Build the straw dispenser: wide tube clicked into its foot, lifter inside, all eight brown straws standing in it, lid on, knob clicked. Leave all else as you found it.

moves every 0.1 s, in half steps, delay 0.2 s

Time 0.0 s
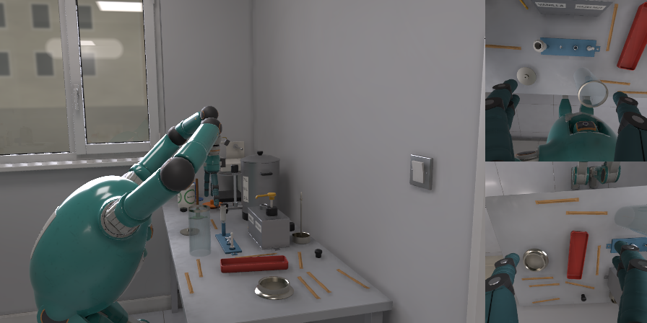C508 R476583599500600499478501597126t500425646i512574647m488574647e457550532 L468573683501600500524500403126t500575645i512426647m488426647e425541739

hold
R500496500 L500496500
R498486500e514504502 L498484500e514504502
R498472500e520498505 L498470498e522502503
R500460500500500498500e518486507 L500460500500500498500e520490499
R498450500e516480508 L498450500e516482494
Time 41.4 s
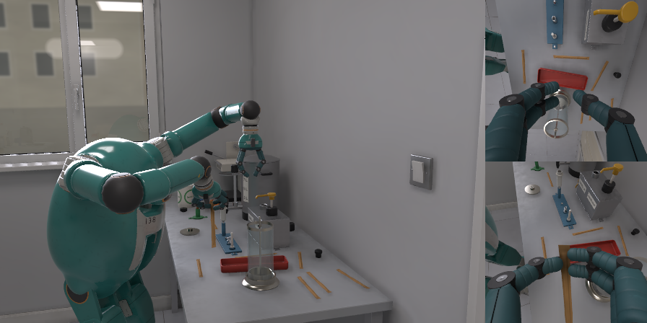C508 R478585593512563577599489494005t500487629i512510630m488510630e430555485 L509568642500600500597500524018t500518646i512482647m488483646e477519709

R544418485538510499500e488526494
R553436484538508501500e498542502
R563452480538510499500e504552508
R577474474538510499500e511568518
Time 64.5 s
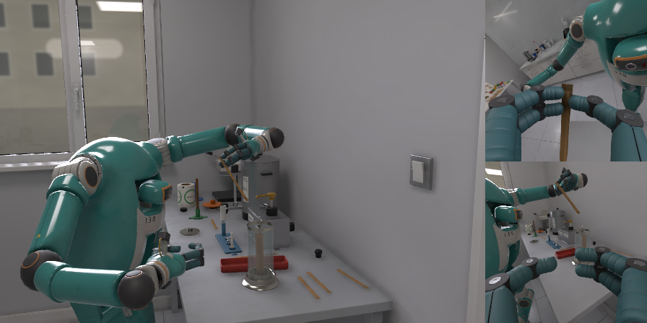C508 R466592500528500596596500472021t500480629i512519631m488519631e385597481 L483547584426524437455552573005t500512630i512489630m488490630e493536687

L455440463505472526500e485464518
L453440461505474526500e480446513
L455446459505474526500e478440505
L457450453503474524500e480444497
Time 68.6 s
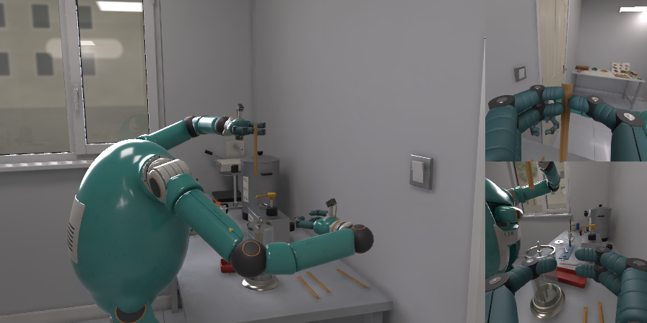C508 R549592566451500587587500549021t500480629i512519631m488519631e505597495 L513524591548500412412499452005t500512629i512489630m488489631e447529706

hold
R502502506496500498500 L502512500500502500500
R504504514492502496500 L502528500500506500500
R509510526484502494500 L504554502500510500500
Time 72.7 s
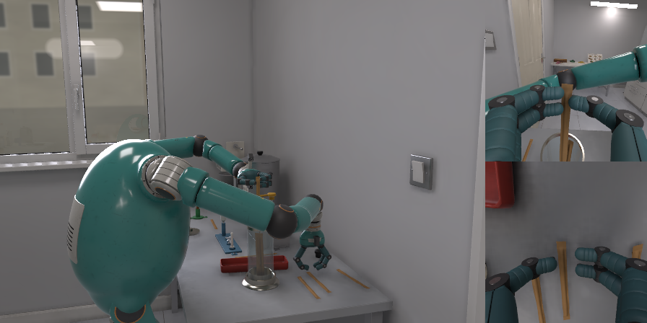C508 R560650600500600500596500527021t500480629i512519631m488519631e528585534 L515572592524500403403500476005t500512629i512489630m488489631e455554704

L500576500
L498570500t500496497i500503499
L500554500t500499499i500501500m500501500
L500534500t500501500i500499500m500499500
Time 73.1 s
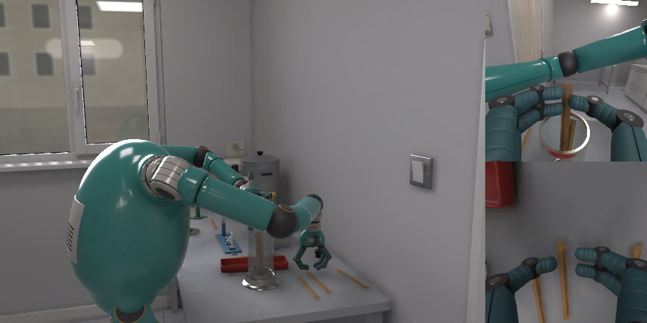C508 R560649600500600500596500527021t500480629i512519631m488519631e528585534 L515587592524500403403500476005t500512629i512489630m488489631e455563702

L498516500t500503500i500498500m500498500
L500504500t500504500i500496500m500496500
Lt500507500i500493500m500493500
hold
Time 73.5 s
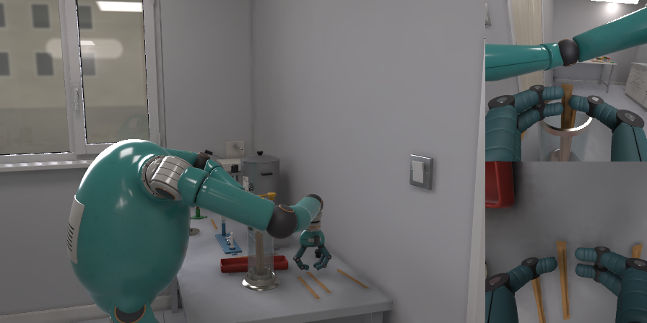C508 R560649600500600500596500527021t500480629i512519631m488519631e528585534 L514596592524500403403500476008t500513629i512488631m488488631e455568701

hold
hold
Lm500499500
R498502500
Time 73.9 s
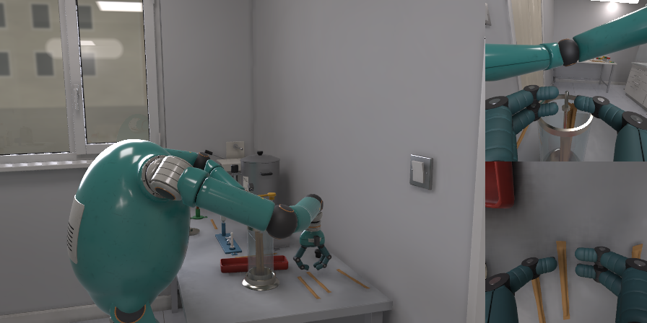C508 R560649600500600500596500527021t500480629i512519631m488519631e528585534 L515596592524500403403500476019t500519629i512483631m488483631e455568701

R496506498
R496510498
R496510498
R496510498e500498496
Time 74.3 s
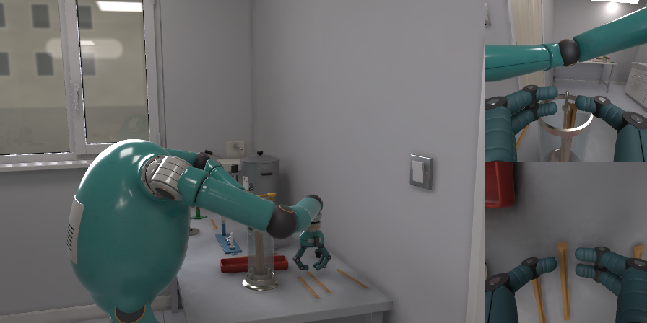C508 R560650600500600500596500527021t500480629i512519631m488519631e527586533 L515596592524500403403500476021t500520629i512482631m488482631e455568701

R496510498
R498508500
R498510500
R500512500
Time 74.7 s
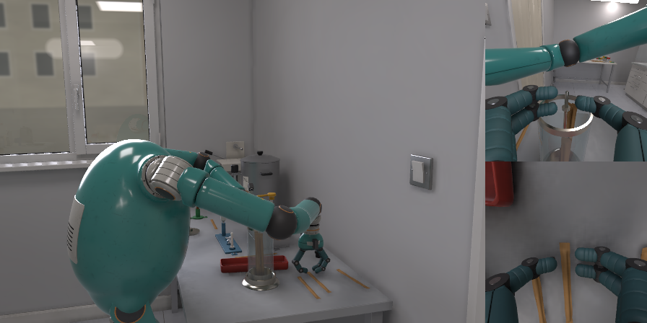C508 R559652600500600500596500527021t500480629i512519631m488519631e527586533 L515596592524500403403500476021t500520629i512482631m488482631e455568701

R500512500
R500512500
R500510500
R500500500t500506500i500495500m500495500
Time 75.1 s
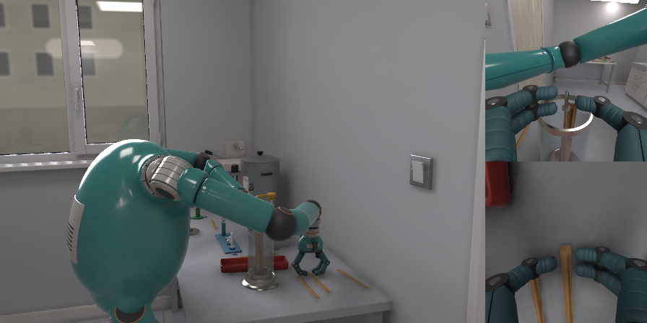C508 R559655600500600500596500527021t500480629i512519630m488519630e527587533 L515596592524500403403500476021t500520629i512482631m488482631e455568701

hold
hold
Rt500503500i500495500m500496500
Ri500495500m500496500
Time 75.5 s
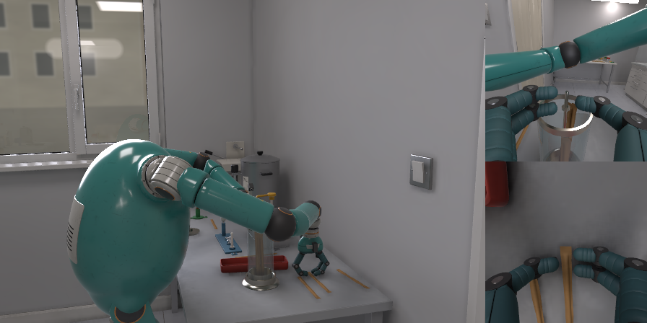C508 R559655600500600500596500527013t500485629i512515630m488515630e527587533 L515596592524500403403500476021t500520629i512482631m488482631e455568701

Rt500502500m500496500
Rt500503500i500495500m500496500
Rt500499500i500499500m500499500
Rt500502499i500498499m500499499
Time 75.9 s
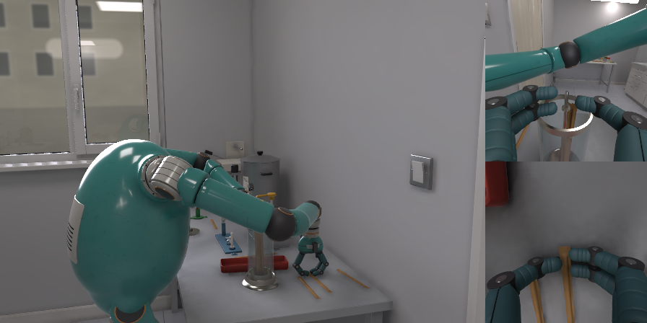C508 R559655600500600500596500527008t500487629i512511631m488512630e527587533 L515596592524500403403500476021t500520629i512482631m488482631e455568701

Rt500502498i500498498
Rt500504498i500497498m500498499
hold
Rm500497499
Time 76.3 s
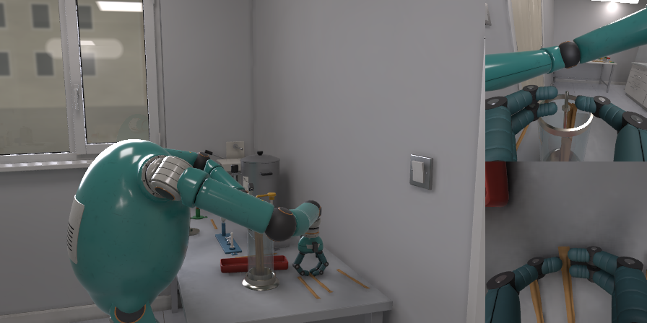C508 R559655600500600500596500527006t500487629i512510630m488511630e527587533 L515596592524500403403500476021t500520629i512482631m488482631e455568701

hold
hold
R500494500 L498496506
R500482500 L496492516
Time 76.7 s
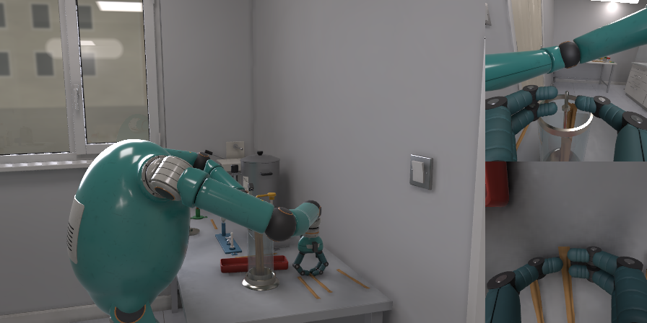C508 R559655600500600500596500527005t500487629i512510630m488510630e527587533 L515596592524500403403500476021t500520629i512482631m488482631e455568701

R498458500506500502500t500504498i500497499m500497499 L493486532
R496438498512498504500 L489482544
R494420494520496509500 L482480559
R492406492526496511500 L476482573
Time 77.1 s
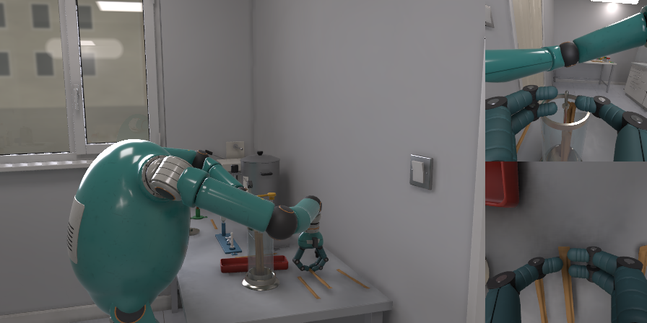C508 R558647600499600504596500527005t500488629i512510630m488510630e527584530 L513593598524500403403500476021t500520629i512482631m488482631e452564706

R490396492532496513500 L471488587
R488394492534496515500 L467494595
R490392492534496515500 L465498599
R490392492534496515500 L465500601
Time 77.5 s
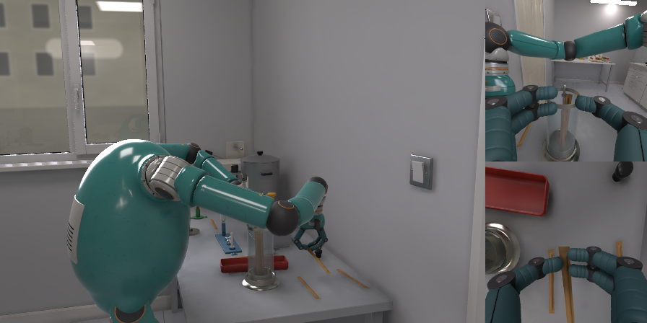C508 R556628599491597523595502530005t500488629i512510630m488510630e527579521 L508590614524500403403500476021t500520629i512482631m488482631e444559713

R488396492536494515500e493474462 L463500601
R488394492536494515500 L463500603
R490394492536496515500 L463500601
R490394492536496515500 L465500601
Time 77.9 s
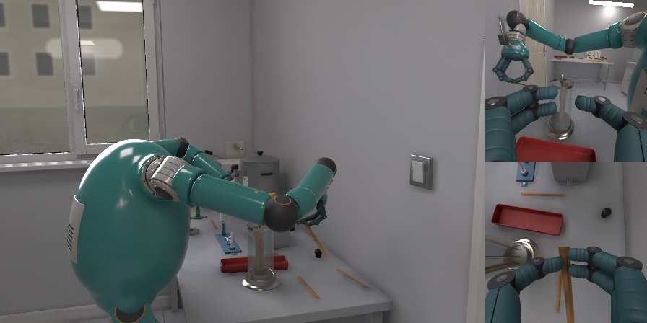C508 R553601597478585549594504535005t500488629i512510630m488510630e525572510 L499590639524500403403500476021t500520629i512482631m488482631e426552723

R490396494534496515500 L465500601
R490396494534494515500 L463500601
R488396492536494515500 L463502603
R486400492536496515500 L465500601
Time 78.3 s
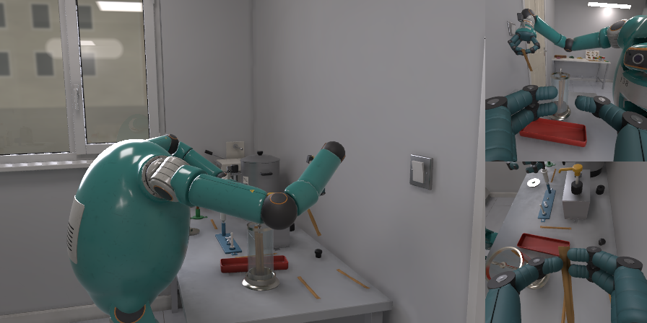C508 R551578596468567568592504539005t500488629i512510630m488510630e524570507 L491590661524501403403500476021t500520629i512482631m488482631e415549726

R476412487534496515500 L465500601e474494503
R463428483534494515500 L465500599e480496501
R443454474536494515500 L467500591e486502502
R427482468536496515500 L472502577
